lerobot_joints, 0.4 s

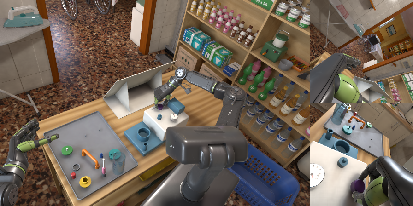R joints 104 78 -114 80 129 -68 -75, 441 -445 149, -1 -3 -100, 40 92 -3, 16, tips 14 25 124, 15 65 125, 7 45 62, -11 43 56, -22 42 51. L joints 43 58 -16 117 93 -47 92, 482 161 433, 7 -100 0, -97 -7 25, 96, tips 15 12 123, 21 -106 124, 4 -106 125, -13 -107 122, -28 -104 102. Torso joints 475. Base. Camera -7 330 1060, 38 -60 -71, -75 -65 15
{"right_j1.pos": 104.4, "right_j2.pos": 78.0, "right_j3.pos": -114.4, "right_j4.pos": 80.0, "right_j5.pos": 129.3, "right_j6.pos": -67.7, "right_j7.pos": -75.4, "right_grip.pos": 16, "right_thumb_x.pos": 14.4, "right_thumb_y.pos": 24.7, "right_thumb_z.pos": 124.1, "right_index_x.pos": 15.5, "right_index_y.pos": 65.3, "right_index_z.pos": 125.4, "right_middle_x.pos": 6.7, "right_middle_y.pos": 45.4, "right_middle_z.pos": 62.4, "right_ring_x.pos": -10.6, "right_ring_y.pos": 42.7, "right_ring_z.pos": 56.0, "right_little_x.pos": -22.2, "right_little_y.pos": 42.0, "right_little_z.pos": 50.8, "left_j1.pos": 42.8, "left_j2.pos": 58.1, "left_j3.pos": -15.6, "left_j4.pos": 117.3, "left_j5.pos": 93.5, "left_j6.pos": -47.0, "left_j7.pos": 91.7, "left_grip.pos": 100, "left_thumb_x.pos": 15.1, "left_thumb_y.pos": 12.0, "left_thumb_z.pos": 123.1, "left_index_x.pos": 21.1, "left_index_y.pos": -105.6, "left_index_z.pos": 124.2, "left_middle_x.pos": 4.0, "left_middle_y.pos": -106.2, "left_middle_z.pos": 125.3, "left_ring_x.pos": -12.6, "left_ring_y.pos": -106.9, "left_ring_z.pos": 121.5, "left_little_x.pos": -28.1, "left_little_y.pos": -104.4, "left_little_z.pos": 102.2, "t1.pos": 474.9, "forward.pos": 0.0, "left.pos": 0.0, "turn_left.pos": 0.0}

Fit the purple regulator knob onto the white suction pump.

{"right_j1.pos": 106.1, "right_j2.pos": 89.3, "right_j3.pos": -113.2, "right_j4.pos": 100.5, "right_j5.pos": 99.3, "right_j6.pos": -47.8, "right_j7.pos": -18.7, "right_grip.pos": 0, "right_thumb_x.pos": 17.7, "right_thumb_y.pos": 42.8, "right_thumb_z.pos": 119.3, "right_index_x.pos": 17.3, "right_index_y.pos": 49.2, "right_index_z.pos": 120.4, "right_middle_x.pos": 6.7, "right_middle_y.pos": 44.7, "right_middle_z.pos": 63.2, "right_ring_x.pos": -10.8, "right_ring_y.pos": 42.8, "right_ring_z.pos": 55.6, "right_little_x.pos": -21.6, "right_little_y.pos": 41.7, "right_little_z.pos": 50.8, "left_j1.pos": 42.9, "left_j2.pos": 58.0, "left_j3.pos": -15.7, "left_j4.pos": 117.2, "left_j5.pos": 93.4, "left_j6.pos": -47.0, "left_j7.pos": 91.7, "left_grip.pos": 100, "left_thumb_x.pos": 15.0, "left_thumb_y.pos": 11.9, "left_thumb_z.pos": 123.1, "left_index_x.pos": 21.1, "left_index_y.pos": -105.6, "left_index_z.pos": 124.2, "left_middle_x.pos": 4.0, "left_middle_y.pos": -106.2, "left_middle_z.pos": 125.3, "left_ring_x.pos": -12.6, "left_ring_y.pos": -106.9, "left_ring_z.pos": 121.5, "left_little_x.pos": -28.2, "left_little_y.pos": -104.4, "left_little_z.pos": 102.2, "t1.pos": 474.8, "forward.pos": 0.0, "left.pos": 0.0, "turn_left.pos": 0.0}
